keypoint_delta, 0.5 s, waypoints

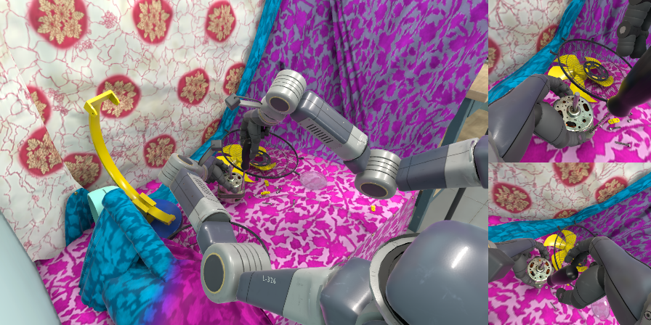R 6 485 729, -16 99 -3, -23 -1 97, 47, tips 14 16 124, 24 78 125, 6 78 125, -10 40 66, -21 39 60. L -52 614 754, 62 76 18, 28 0 -96, 68, tips 15 -6 125, 23 -88 125, 6 -89 126, -11 -43 56, -22 -42 51. Camera 675, -1 59 81, 100 2 0

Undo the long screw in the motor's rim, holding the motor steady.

R495499497504502506506501497t501504500i500496500m500496500r500501500l501500500 L500500500495500514503500486t502457491i499520499m500523495r500500500l501501501
